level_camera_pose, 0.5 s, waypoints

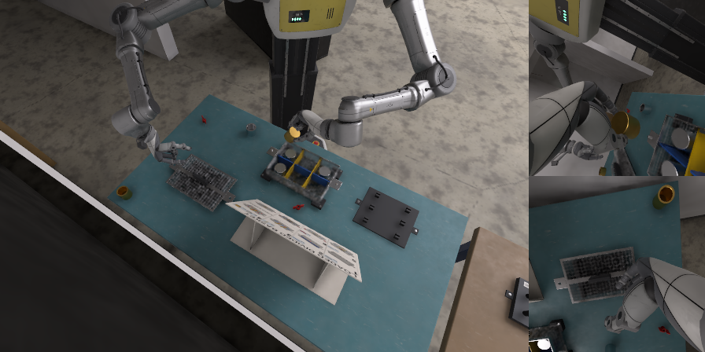R -324 851 567, 84 52 14, -51 85 -13, 39, tips 12 13 134, 17 89 135, 7 47 80, -11 44 71. L 82 799 626, -59 81 5, 40 35 -85, 23, tips 14 -23 134, 18 -75 135, 7 -48 68, -11 -46 60. Base. Camera 1843, -3 87 49, 100 3 0
R419713392584552514449585487039t500500500i500500500m500500500r500500500 L520700406441581505540535415023t500500500i500500500m500500500r500500500 B500500500

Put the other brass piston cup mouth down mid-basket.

R387718381540591507411541478039m500500499r500501499 L527708404470595506533516407008t504466489i504532488r500501501
